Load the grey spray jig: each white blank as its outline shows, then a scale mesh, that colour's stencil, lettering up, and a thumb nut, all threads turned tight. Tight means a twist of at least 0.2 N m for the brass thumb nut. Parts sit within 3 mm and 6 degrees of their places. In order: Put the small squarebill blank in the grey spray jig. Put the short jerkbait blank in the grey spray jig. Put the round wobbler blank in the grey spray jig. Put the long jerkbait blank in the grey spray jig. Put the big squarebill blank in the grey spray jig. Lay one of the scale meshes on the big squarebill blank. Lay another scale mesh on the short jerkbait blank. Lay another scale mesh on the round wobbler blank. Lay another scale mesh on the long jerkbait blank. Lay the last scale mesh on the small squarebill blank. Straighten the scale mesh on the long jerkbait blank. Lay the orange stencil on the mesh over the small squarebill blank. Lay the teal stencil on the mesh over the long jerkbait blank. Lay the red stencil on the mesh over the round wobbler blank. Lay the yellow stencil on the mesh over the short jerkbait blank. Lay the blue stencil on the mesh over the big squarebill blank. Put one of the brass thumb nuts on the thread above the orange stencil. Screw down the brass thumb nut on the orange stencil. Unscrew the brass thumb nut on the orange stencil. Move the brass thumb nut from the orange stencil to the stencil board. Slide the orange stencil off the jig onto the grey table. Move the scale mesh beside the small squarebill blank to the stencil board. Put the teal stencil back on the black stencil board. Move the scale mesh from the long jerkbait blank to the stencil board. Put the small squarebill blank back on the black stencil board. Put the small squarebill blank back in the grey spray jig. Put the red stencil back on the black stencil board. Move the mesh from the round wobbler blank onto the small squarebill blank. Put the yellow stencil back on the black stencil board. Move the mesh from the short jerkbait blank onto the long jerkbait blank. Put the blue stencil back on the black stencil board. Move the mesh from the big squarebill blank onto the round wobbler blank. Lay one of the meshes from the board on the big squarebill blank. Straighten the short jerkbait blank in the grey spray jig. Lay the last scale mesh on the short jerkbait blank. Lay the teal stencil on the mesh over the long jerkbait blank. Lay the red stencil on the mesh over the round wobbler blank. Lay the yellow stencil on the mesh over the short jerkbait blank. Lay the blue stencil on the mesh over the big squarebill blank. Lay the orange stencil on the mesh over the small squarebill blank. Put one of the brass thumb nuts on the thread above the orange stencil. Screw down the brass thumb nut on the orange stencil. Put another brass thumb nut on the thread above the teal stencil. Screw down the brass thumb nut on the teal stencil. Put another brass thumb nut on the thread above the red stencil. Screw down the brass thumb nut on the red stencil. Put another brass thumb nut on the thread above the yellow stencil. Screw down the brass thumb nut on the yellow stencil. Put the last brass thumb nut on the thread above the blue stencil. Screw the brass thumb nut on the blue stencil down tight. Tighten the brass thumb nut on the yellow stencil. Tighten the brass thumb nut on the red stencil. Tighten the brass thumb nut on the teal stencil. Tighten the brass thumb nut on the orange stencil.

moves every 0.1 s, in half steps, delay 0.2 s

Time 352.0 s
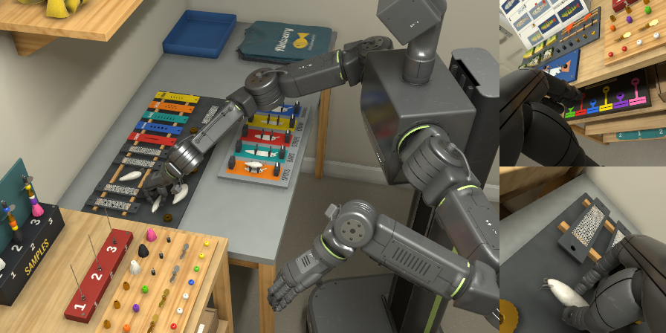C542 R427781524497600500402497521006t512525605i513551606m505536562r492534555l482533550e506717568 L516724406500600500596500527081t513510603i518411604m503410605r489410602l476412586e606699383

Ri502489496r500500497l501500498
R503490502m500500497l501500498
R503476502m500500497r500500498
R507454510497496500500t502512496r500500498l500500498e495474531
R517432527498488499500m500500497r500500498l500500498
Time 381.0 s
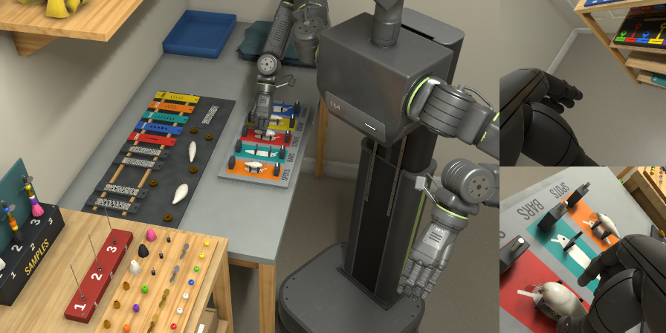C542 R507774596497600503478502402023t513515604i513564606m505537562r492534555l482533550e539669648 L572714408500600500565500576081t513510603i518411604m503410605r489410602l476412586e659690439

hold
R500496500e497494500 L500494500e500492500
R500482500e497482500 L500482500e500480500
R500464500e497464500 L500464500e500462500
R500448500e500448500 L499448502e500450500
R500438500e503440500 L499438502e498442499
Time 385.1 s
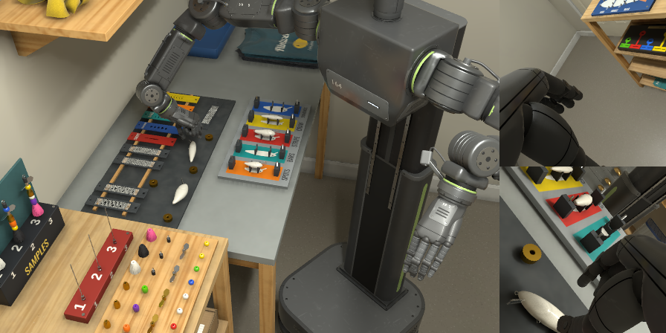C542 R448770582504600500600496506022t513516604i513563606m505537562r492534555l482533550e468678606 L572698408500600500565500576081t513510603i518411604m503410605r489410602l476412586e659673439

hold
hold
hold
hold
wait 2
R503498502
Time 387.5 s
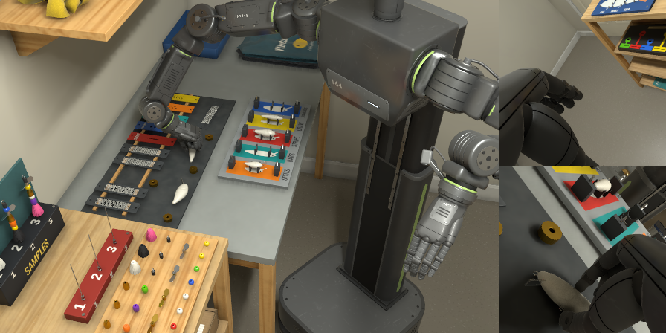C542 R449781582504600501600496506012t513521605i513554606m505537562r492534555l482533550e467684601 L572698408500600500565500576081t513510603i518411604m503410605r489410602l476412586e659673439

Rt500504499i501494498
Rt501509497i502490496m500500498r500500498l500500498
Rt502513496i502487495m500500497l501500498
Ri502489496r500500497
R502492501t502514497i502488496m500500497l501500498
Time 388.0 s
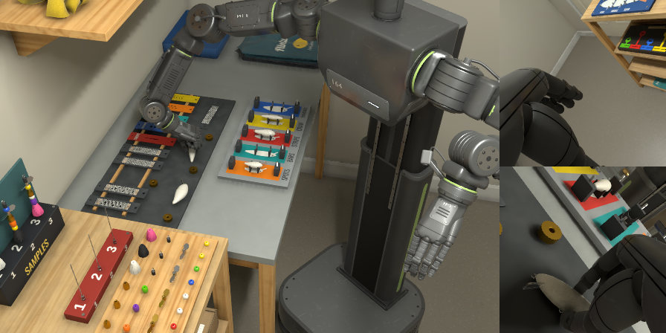C542 R449781582504600501600496506010t513522604i513551605m505537561r492534554l482533549e467684601 L572698408500600500565500576081t513510603i518411604m503410605r489410602l476412586e659673439

R502478501t501513497r500500498
R504462501500506500500m500500497r500500498l500500498
R511446498500518500500e508462536
R524438498502534501500m500500497r499500498l500500498
R541438495502550501500
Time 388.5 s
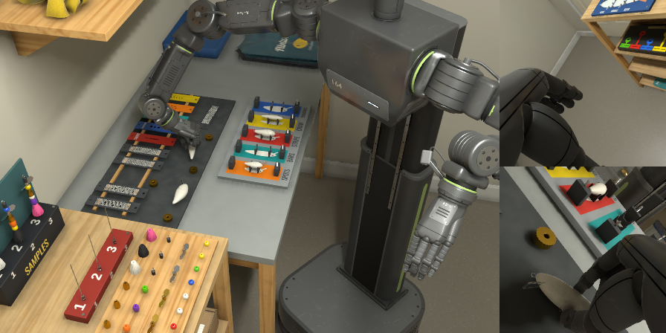C542 R449775582504600501600496503010t513522604i514551605m505537557r492534551l482533546e468680605 L572698408500600500565500576081t513510603i518411604m503410605r489410602l476412586e659673439

R558446495502560501500t502513497i501488496m500500498r500500498l500501498
R566458494499566502500
R572470493499570502500m500501498r500501498
R572480493500572500500
R570486492500572500500
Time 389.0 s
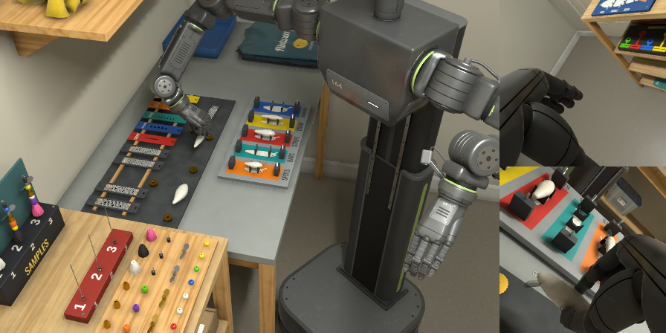C542 R461765581502600501592498461010t513522604i513551605m505537554r492534548l482534544e478672622 L572698408500600500565500576081t513510603i518411604m503410605r489410602l476412586e659673439

R570490492500572500500r500501499l500501499
R570494492500574500500
R569496494500574500500e577482554
R569498494502574501500e575482550
R572498493502572501500
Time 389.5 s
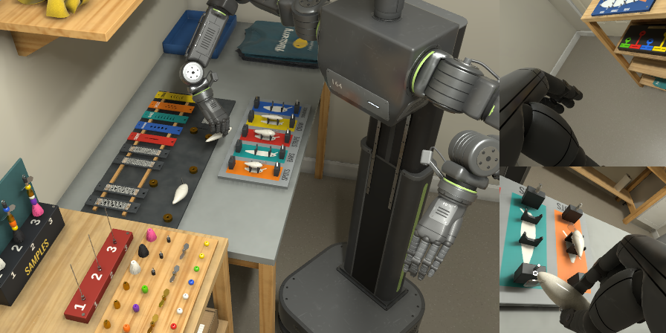C542 R475763579502600501559500419010t513522604i513551605m505538553r492535547l482535543e492668636 L572698408500600500565500576081t513510603i518411604m503410605r489410602l476412586e659673439

R575500493500572500500
R575500493500572500500
R568500493500562500500
R552498493500546500500
R537498497500532500500e478464486
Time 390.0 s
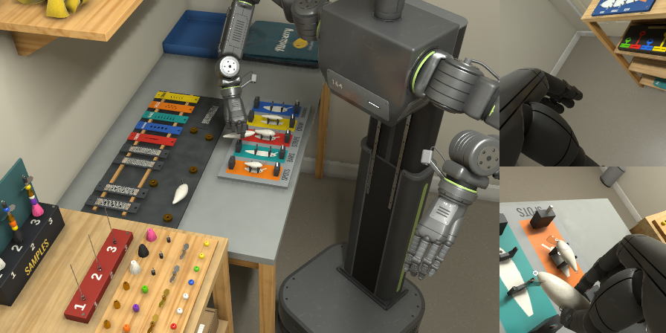C542 R491763578502600502511501401010t513522604i513551605m505538553r492535547l482535543e504662643 L572698408500600500565500576081t513510603i518411604m503410605r489410602l476412586e659673439

R528500499500524500500e448462469 Le501502498
R530502492498520499500e438468462
R532504491498520499500e443486463
R535510493498522499500e457500474
R540518497501526498500
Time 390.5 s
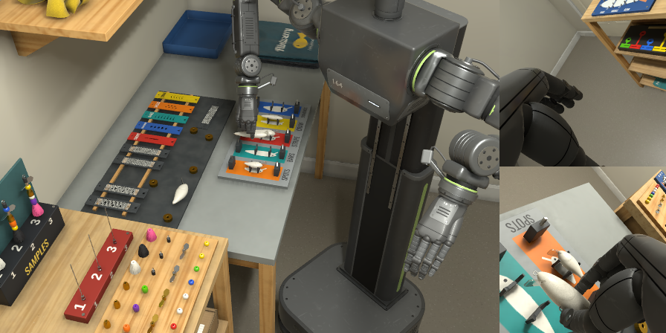C542 R498763577502600501490501400010t513522604i513551605m505538553r492535547l482535543e495656637 L572698408500600500565500576081t513510603i518411604m503410605r489410602l476412586e659674439

R536526499501524498500
R524530501502516501500
R512526501
R504516501
hold
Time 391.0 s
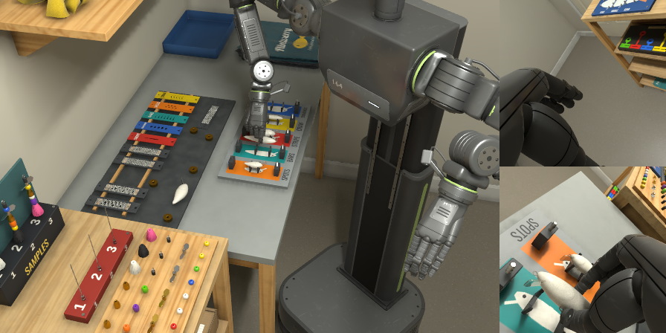C542 R503768576503600501476501403010t513522604i513551605m505538553r492535547l482535543e490661634 L572698408500600500565500576081t513510603i518411604m503410605r489410602l476412586e659674439

hold
hold
R500504503500496500500
R500510503500492500500
R500518503
R500524503
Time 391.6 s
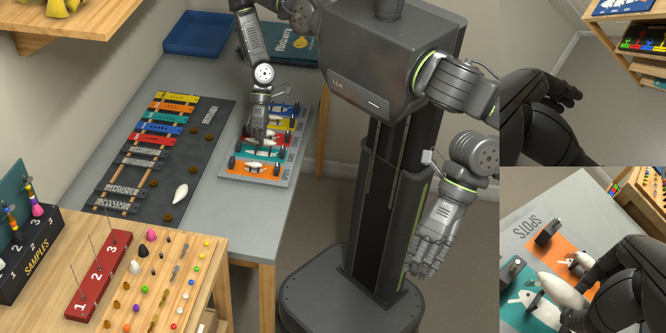C542 R504770576502600501477502403010t513522604i513551605m505538553r492535547l482535543e489663634 L572698408500600500565500576081t513510603i518411604m503410605r489410602l476412586e659674439

R500526503500498500500
R502526501
R502522501
R503518500
hold
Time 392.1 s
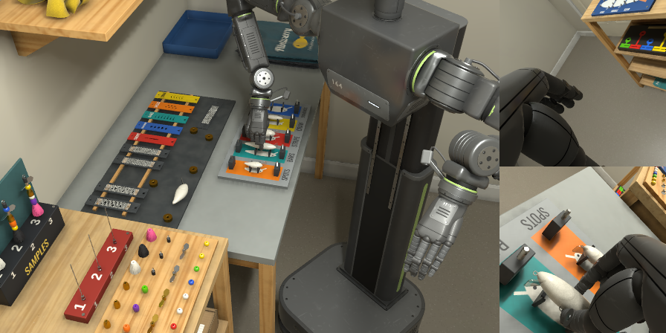C542 R503775576502600501480501402010t513522604i513551605m505538553r492535547l482535543e488668633 L572698408500600500565500576081t513510603i518411604m503410605r489410602l476412586e659674439

R502506501t500510497i501491497r500501500
R502502501500500497500t500503499i501497499r500501500
Rt500499500i500501500r500499500
Rt500498500i500501500r500499500
R499500502t500498500i499501500
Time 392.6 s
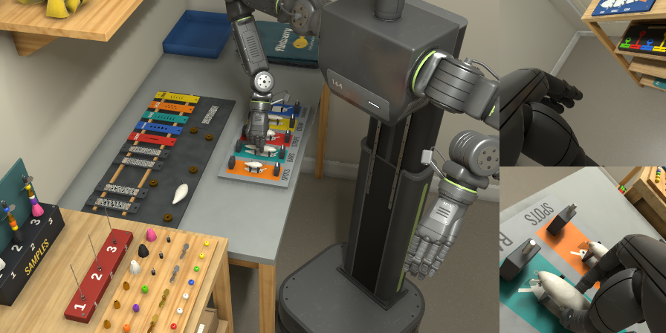C542 R504777576503600501480502402011t513522604i513552605m505538553r492536547l482535543e488669633 L572698408500600500565500576081t513510603i518411604m503410605r489410602l476412586e659674439

Rt500498500i499502500
Rt500495500i500507500m500500501r500500501l500500501
Rt500495500i500509499m500500502r500498502l501498502
Rt500498500i500507500m500499506r500499505l500498505
Rm500500505r500499504l500499503
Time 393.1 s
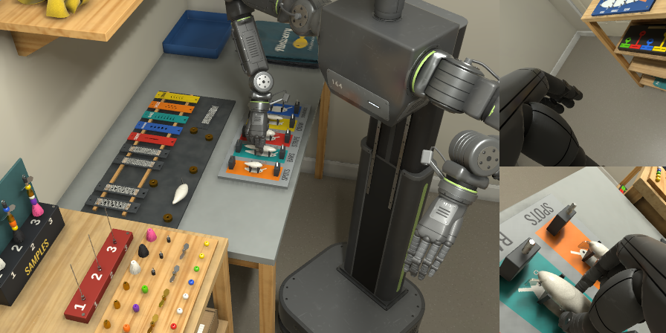C542 R503777577504600501480502402018t513517604i512557606m505538553r492535548l482535543e488669633 L572698408500600500565500576081t513510603i518411604m503410605r489410602l476412586e659674439

R502492501t500497500i500504500m500500505l500500502
R502478501t500495500i500505500m500500504r500500502l500500501
R494462498500494500500i500504500m500499504l500500501
R478446493500486500500r500500502l500500501
R464444488498478499500t500499500l500500501
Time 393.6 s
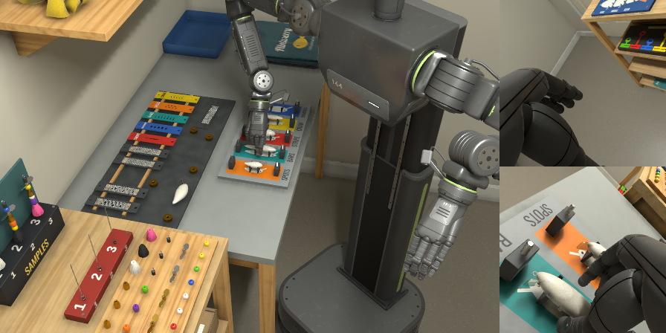C542 R503775577504600501480502402026t513513604i512566605m505537561r492534553l482533547e488666633 L572698408500600500565500576081t513510603i518411604m503410605r489410602l476412586e659674439

R456458485497476500500r500500502l501500502
R453472486499476502500e518488513
R453482486499476502500e527506520 Le502496501
R451486486499476502500e531520522
R439488478499466502500e513532512
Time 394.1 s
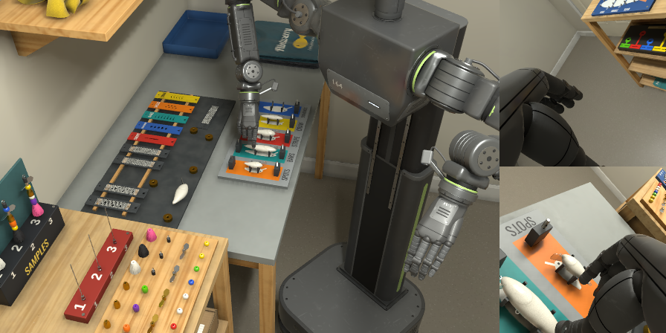C542 R495766574503600501496501400028t513511604i512567606m505536562r492534555l482533550e493659636 L572698408500600500565500576081t513510603i518411604m503410605r489410602l476412586e659674439

R422490468497454500500
R410492461497444500500
R406492456497440500500
R410494451497438500500
R415496447497436500500
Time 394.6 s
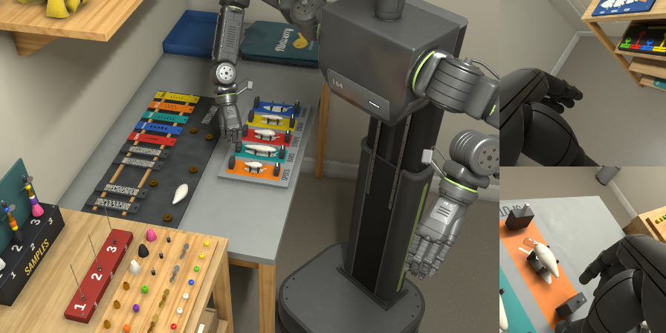C542 R480764568503600501526500404028t513511604i512567606m505536562r492534555l482533550e489667634 L572698408500600500565500576081t513510603i518411604m503410605r489410602l476412586e659673439

R419498441497436500500
R422498438497436500500
R427498431497438500500
R426500426497440500500
R428504420497442500500e435534373
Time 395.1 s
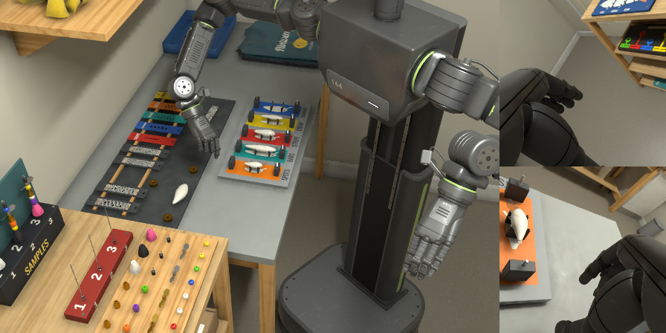C542 R462763555503600499568498427028t513511604i512567606m505536562r492534555l482533550e474677617 L572698408500600500565500576081t513510603i518411604m503410605r489410602l476412586e659673439

R430510416497444500500e443532361
R438522422499452502500e456534361
R450536433499462502500
R469542458499474502500
R487542481
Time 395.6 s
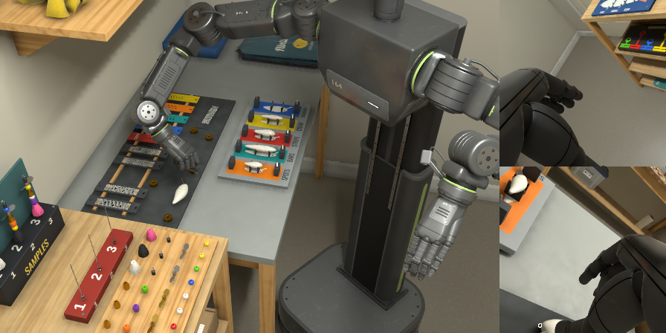C542 R447766538504600499591496460028t513511604i512567606m505536562r492534555l482533550e463685589 L572698408500600500565500576081t513510603i518411604m503410605r489410602l476412586e659673439

R498530496
hold
hold
hold
hold
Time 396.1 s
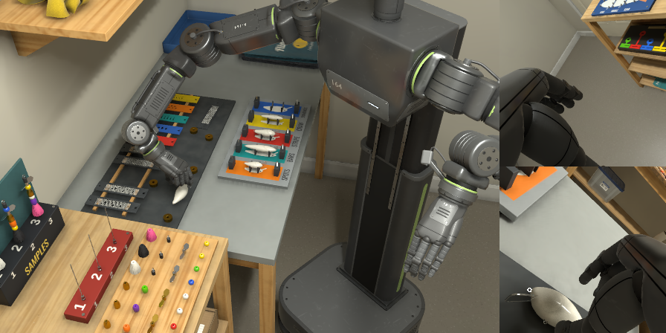C542 R444773534504600498595496468028t513511604i512567606m505536562r492534555l482533550e463689582 L572698408500600500565500576081t513510603i518411604m503410605r489410602l476412586e659673440

R502512501
R502522501502500501500
R500530500
R500532500
R502528501
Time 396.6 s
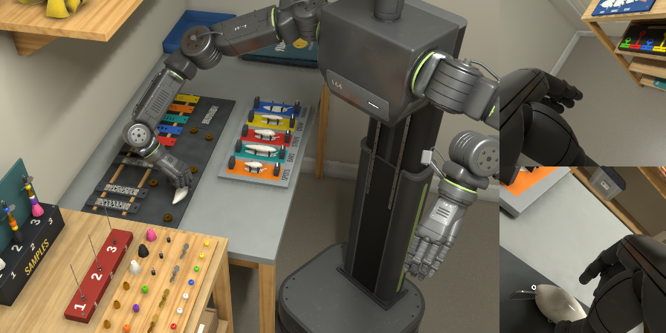C542 R444776534503600499595496468028t513511604i512567606m505536562r492534555l482533550e464691580 L572698408500600500565500576081t513510603i518411604m503410605r489410602l476412586e659673440

R503522500t500503500i500497500
R502512501t500505500i500495500
Rt500505500i500495500
R502500501503500500500t500505500i500494500
Rt500504500i500494500
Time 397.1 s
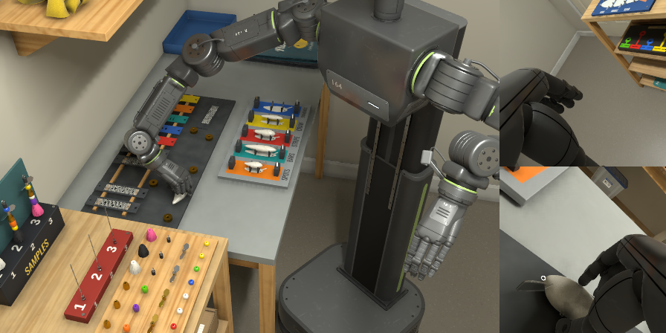C542 R444780534503600499595497468022t513515604i512563606m505536562r492534555l482533550e465695577 L572698408500600500565500576081t513510603i518411604m503410605r489410602l476412586e659673440

Rt500504500i500494500
Rt500504500
Ri501495499
Rt500507498i501491497m500500498r500500498l500500499
Rt501511497i502487496m500500497l500500498
Rt501512497r500500497
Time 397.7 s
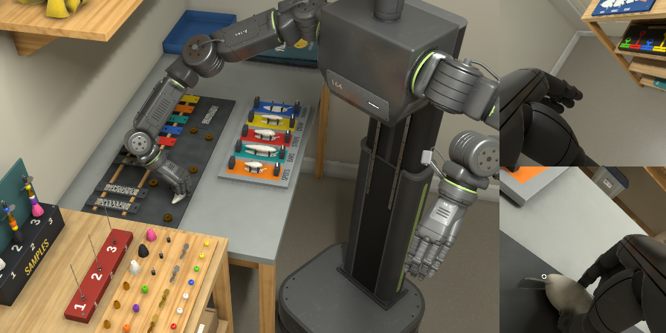C542 R444780534504600501595497468017t513518605i513559606m505536562r492534555l482533550e465695577 L572698408500600500565500576081t513510603i518411604m503410605r489410602l476412586e659673440

R500494503t501513497m500500497l500500498
R502482501m500500497r500500498l501500498
R502460501r500500498
R502434501t501512498m500500497r500500498l500500498e488454531
R500406503
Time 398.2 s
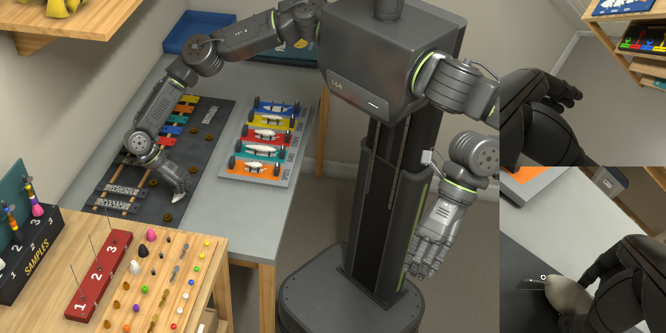C542 R444779534504600501595497468016t513518604i513557605m505537558r492533552l483533547e464693578 L572698408500600500565500576081t513510603i518411604m503410605r489410602l476412586e659673440

R502384504m500500497r499500498l500500498
R502376504e491424546
R502382504e492422534
R500402503t501513497m500501499r500501499l500501499e495434521
R502430501e499454514
